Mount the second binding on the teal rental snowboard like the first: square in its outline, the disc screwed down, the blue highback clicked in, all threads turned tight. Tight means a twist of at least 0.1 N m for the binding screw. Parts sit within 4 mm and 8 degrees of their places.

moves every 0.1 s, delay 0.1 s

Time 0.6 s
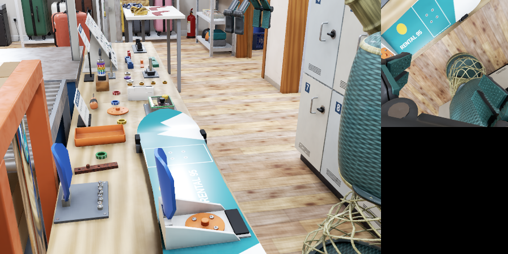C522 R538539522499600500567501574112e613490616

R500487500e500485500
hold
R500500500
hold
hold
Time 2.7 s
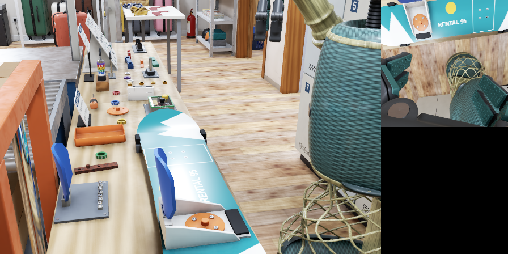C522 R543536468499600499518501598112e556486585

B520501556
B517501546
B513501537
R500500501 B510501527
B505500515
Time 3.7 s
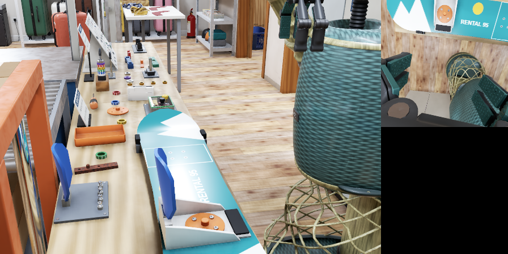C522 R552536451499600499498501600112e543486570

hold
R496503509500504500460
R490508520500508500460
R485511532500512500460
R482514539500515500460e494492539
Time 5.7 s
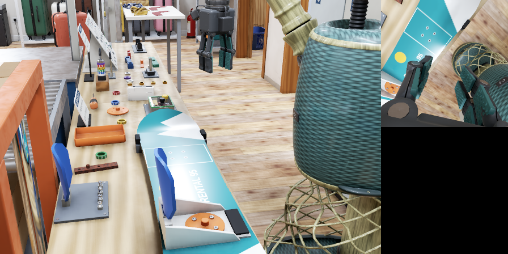C522 R515567531500600500588501547054e546482646

R478517545501518500500e510504530
R478517545501517500500e512503527
R479516544501517501500
R479516545501518501500
R479517546501518500500
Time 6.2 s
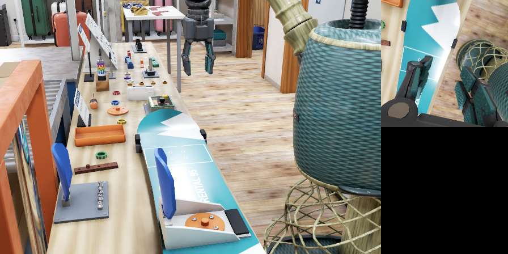C522 R503576556500600500599500515054e551486663

R478517545501518500500
R478516544501518501500
R478516545501518501500e510506522
R479517545501518500500e510506520
R478517545501517500500
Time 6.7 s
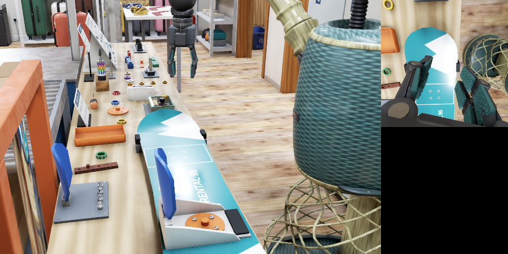C522 R491586582500600500598500480054e556491676

R478516545501517501500
R478516545501518501500
R479516545501518501500
R478516545501518501500
R478516545501518500500e504508512
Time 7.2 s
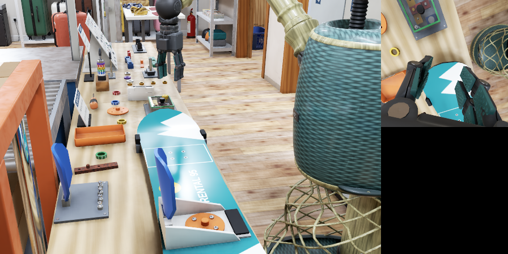C522 R481595604500600500588500452054e559496685

R478516544501518500500e503507511
R477516544501518501500e502508511
R478516544501517501500e501509510
R478517545501517501500e500509510
R477516545501518501500e498509508
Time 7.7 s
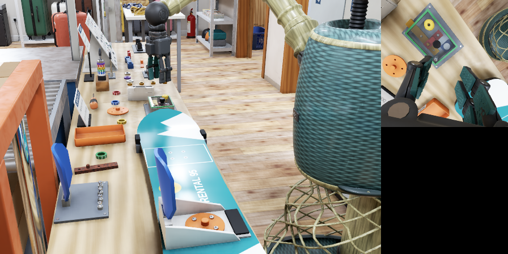C522 R468606632501600500564499423054e560503694

R477516545501518501500e496509507
R478516545501518500500e495510507
R478516545501518500500e494511506
R477516545501518501500e493511505
R478516543501517501500e492511504
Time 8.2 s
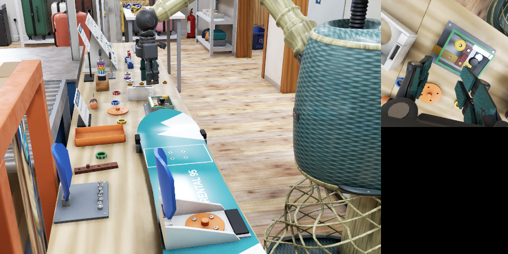C522 R456615657501600500533499406054e557509698

R479515541501516501500e491511503
R481514537500515501500e491510502
R486510528500511501500e493507501
R491506518501507500500e495505500
R496502508501504500500
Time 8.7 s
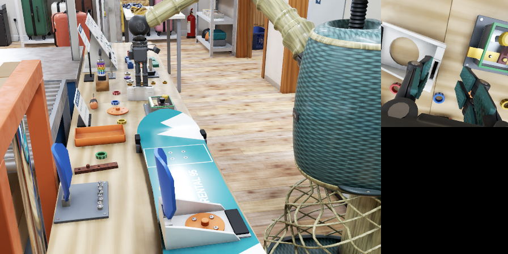C522 R448622676500600499509499400054e554514700

hold
hold
hold
hold
hold
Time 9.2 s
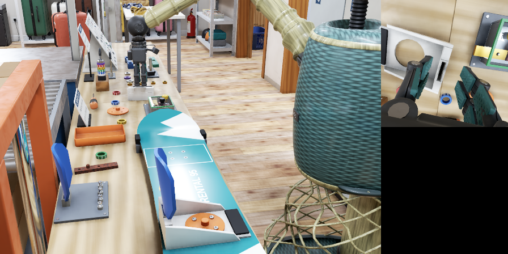C522 R447623678500600500505500400054e553514699

R500499499
hold
R500499499
R500499499
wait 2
R498507502500499500496
R497515504
R498520503
R499520501
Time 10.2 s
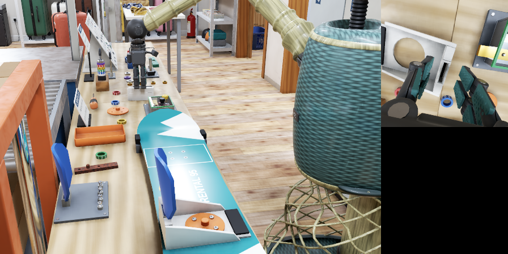C522 R446628680501600500506500400050e551517700

R500517500
R500514500
R500507500500500501500
R500502499
hold
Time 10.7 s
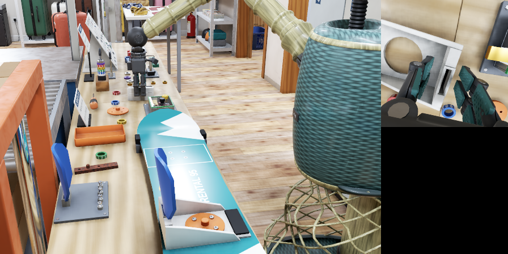C522 R445635680500600500506500400050e549520700

R501499499500500500460
R501499500500500500460
R500499500500500500460
R500499499500500500466
R500500499
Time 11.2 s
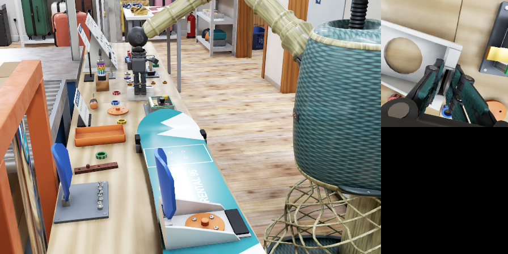C522 R445634680500600500506500400015e549520701

hold
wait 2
R500489499
R500477498
R501469495501502500500
R502467489501504500500
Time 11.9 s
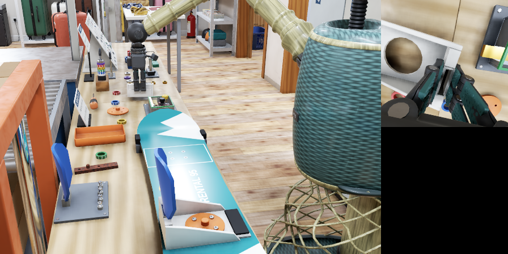C522 R446627679500600499505500400015e552517700

R503465479501507500500e506477486
R505464470500510500500e505473480
R506468461500512500500
R507474454501513500500
R507484450501513500500
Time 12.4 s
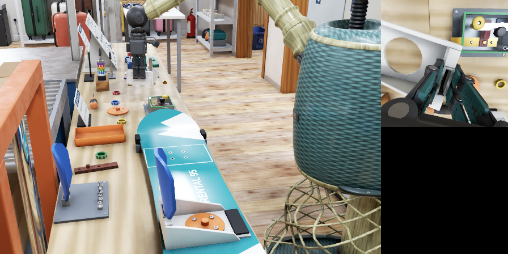C522 R448610661499600500486500401015e554503690

R508492449500513499500
R508497449500513500500
R508499448500513500500e491480466
R509500447500512500500e490481464
R508499447500512500500e491483463
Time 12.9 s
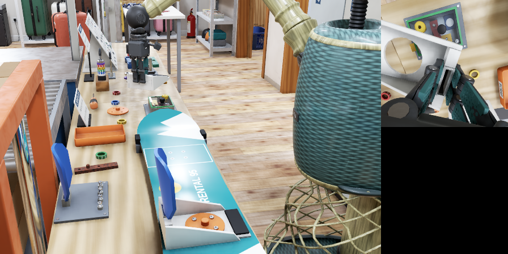C522 R452608633500600500462500408015e550492672

R508500448500513500500e491486465
R508499448500513500500e490494476
R508499447500512500500e490495476
R508499448500512500500e489497477
R509499447500513500500e489498477
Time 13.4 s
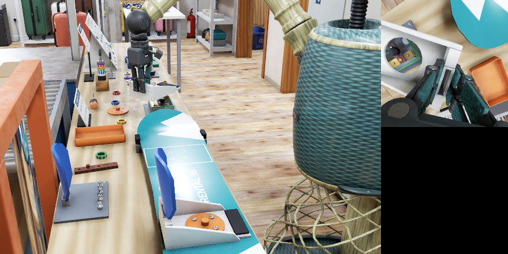C522 R456608604500600500440500420015e544488656

R509499448500513500500e488500479
R508500449500513500500e487501478
R507500448499513500500e489498472
R508500447499512500500e487501473
R508500447500512500500e488501470
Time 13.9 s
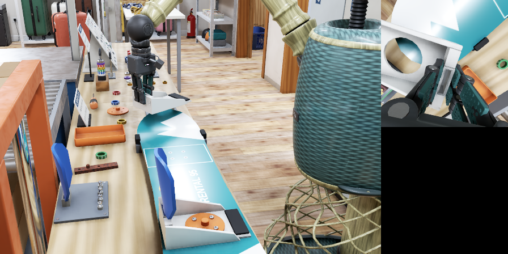C522 R461608575500600500422500437015e537487642

R508503450500513500500e487503470
R508506449500513500500e485505471
R508509449500513500500e487504463
R508511449500513500500e487506463
R508512449500512500500e485510466
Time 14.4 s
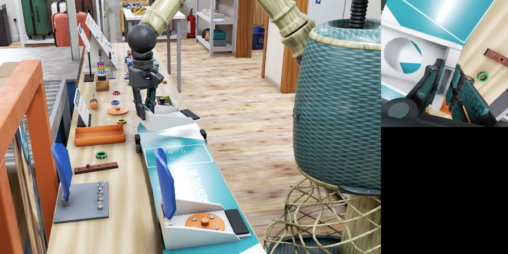C522 R464612550500600500410500456015e532488627

R508514451500512500500e487510464
R507514454500512500500e485513470
R507512458499511500500e487512472
R505509469499508500500e494507476
R503505479500505500500
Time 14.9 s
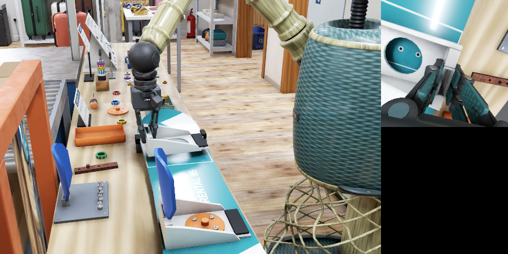C522 R468619525500600500403500478015e524494608

R502501490
R500500498500501500500
hold
hold
hold
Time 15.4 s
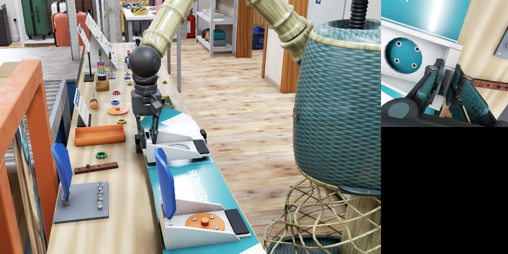C522 R468620521499600500402499481015e524495603

hold
hold
R500499501
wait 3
R501504499500500499500
R502508499
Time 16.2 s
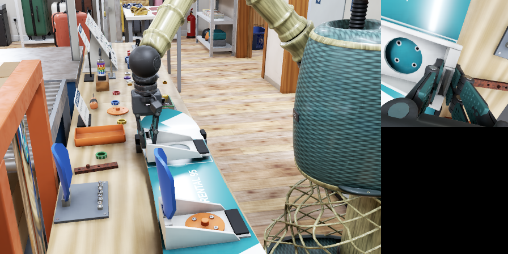C522 R468620521499600500402499481015e523495603

R501509500
R500506500
hold
hold
hold
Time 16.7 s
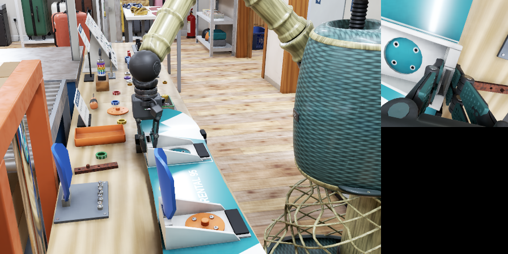C522 R469623521500600500402500481015e522496603

R499500499
hold
hold
R500500500500500500500
hold
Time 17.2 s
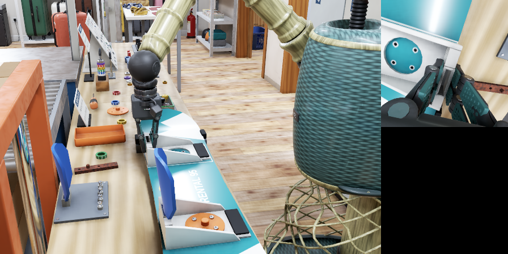C522 R468623521500600500402500481015e522497603

R500500500500500500528
hold
hold
hold
hold
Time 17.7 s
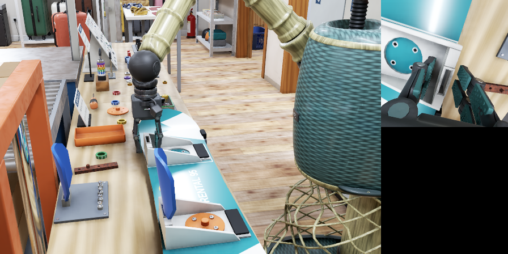C522 R468623521500600499402500481044e522497603

hold
R500488500
R500477500
R499470503
R497472508500499500500
R490482525500496500500
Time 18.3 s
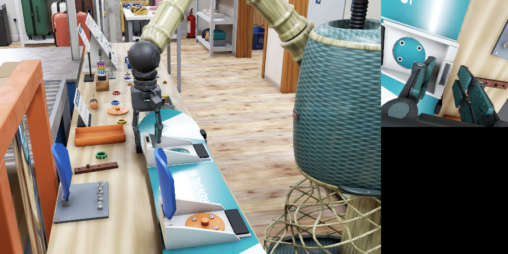C522 R468614522500600499402499481044e526492607

R485494542500494500497
R482500551500494499500
R481500551500493499500
R482500550501493500500
R482500551501493500500
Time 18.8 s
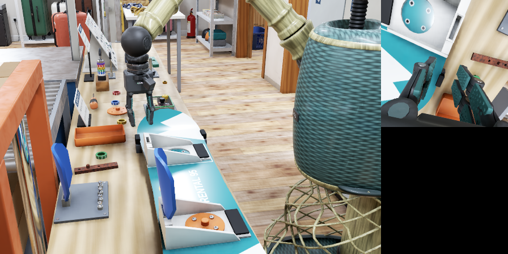C522 R459611546500600499405500469041e525495629

R482500551500494500500
R482500550500494500500
R482499550501493500500
R482499550501493500500
R481500551500494500500
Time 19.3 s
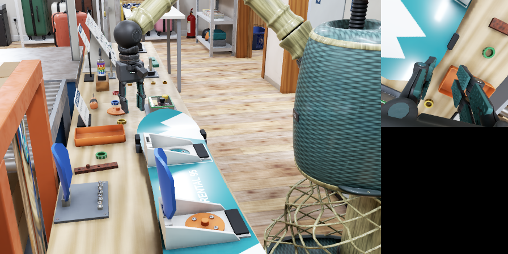C522 R450611574500600500409500457041e527500651

R481500551500494500500
R482500550501494501500
R482500550501494500500
R482502550500493500500
R482506550500493500500
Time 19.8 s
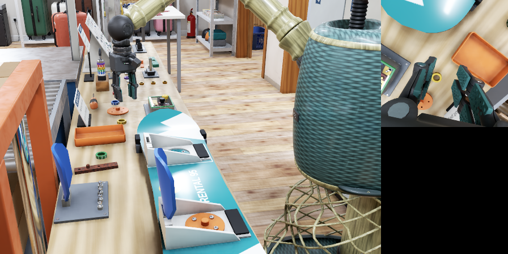C522 R440611602500600499415500447041e529508669

R482511549501494501500
R483517546501494501500
R484524543501493500500
R485530541500493500500
R487532537500494500500
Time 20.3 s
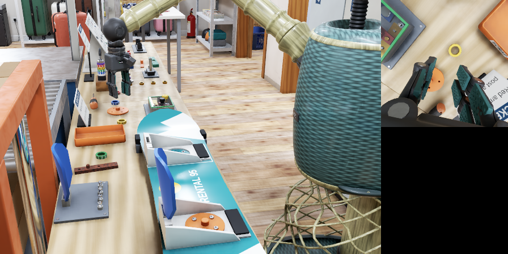C522 R432619626500600500422500438041e529517679

R488530533500495501500
R491522524501496501500
R494515516501497500500
R498506507
hold
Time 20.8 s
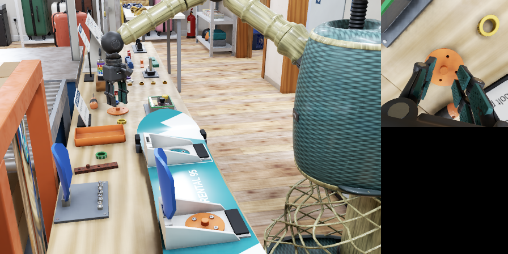C522 R426633642501600500428500430041e527528686

R500499499500500501500
hold
hold
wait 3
R501499499
hold
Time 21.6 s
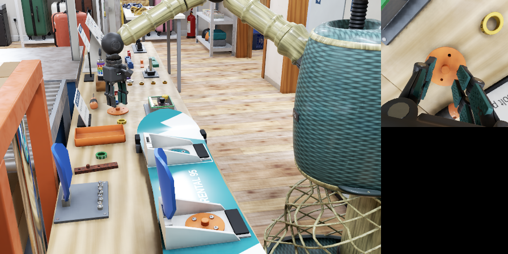C522 R426633642500600500428500430041e527528686

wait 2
R500506498500500500495
R500511497
R500513498
R500510499e496501497
R501506500
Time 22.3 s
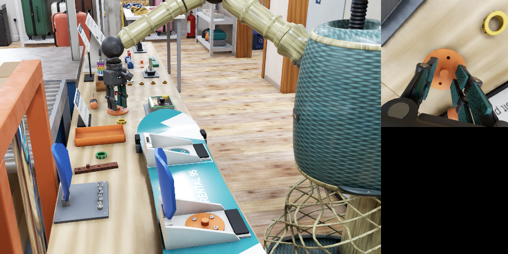C522 R426637642500600500428500430036e526529685

hold
hold
R500499499500499500464
R500499499
hold
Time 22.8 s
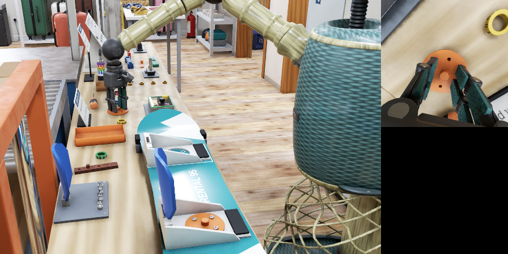C522 R426639642500600500429500430022e525529685

R500500500
hold
hold
R500489499
R501477498
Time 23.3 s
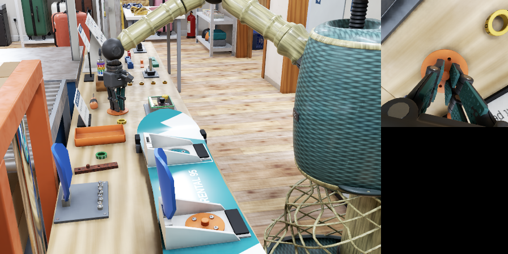C522 R426637642500600500429500430013e526529685

R503470495500496500500
R506468489500490500500
R511470481500483499500
R515471473500476500500
R518473468500471500500
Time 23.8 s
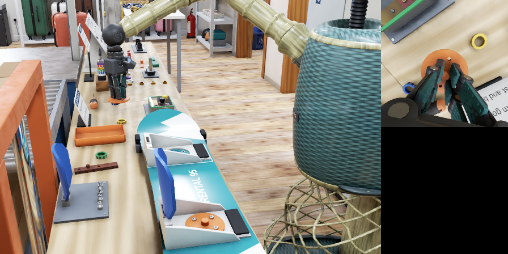C522 R429623636500600500444500417013e529524685

R519474466500469500500
R520478465500470499500
R520482464499470499500
R521486463499469499500
R521490462500469499500
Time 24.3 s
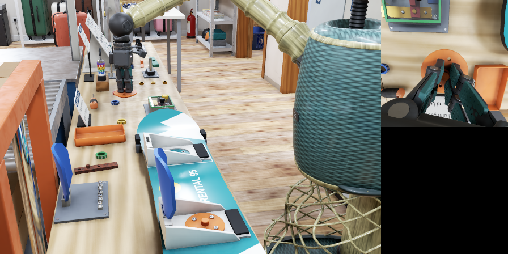C522 R440611617500600500498500400013e532519685

R522494460500469500500
R523497459499469500500
R523499459499470499500
R523500460499470499500
R523501459500469499500
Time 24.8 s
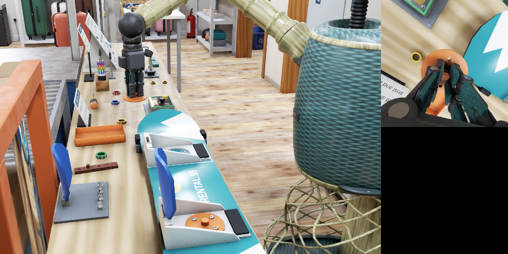C522 R452609595500600500554500416013e529518680

R523500459500469500500
R523499459499470500500
R523499459499470499500
R523500460499470499500
R523500459499469499500
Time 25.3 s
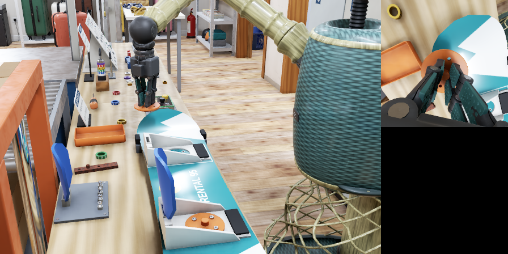C522 R466609570500600500594500466013e522518670

R523500459499469500500
R523500459500470500500
R523500459500470500500
R523500460499470499500
R523500460499469499500
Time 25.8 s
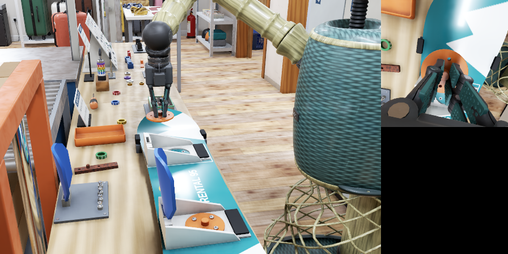C522 R478609547500600501597500524013e514520657

R523499460499469500500
R523500459500470500500
R522502462500470500500
R516512472499472499500
R509522484499476499500
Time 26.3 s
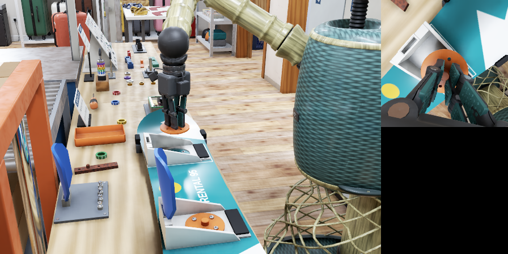C522 R489611527500600501569500573013e506524641

R503528494499484500500
R501529498500493500500
R501525500500498500500
R500520500
R500511500
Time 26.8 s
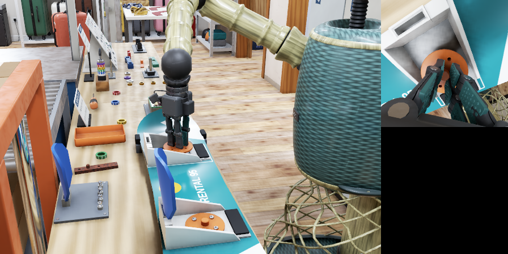C522 R490625525500600500557500582013e501532639

hold
hold
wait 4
R500500501
hold
hold
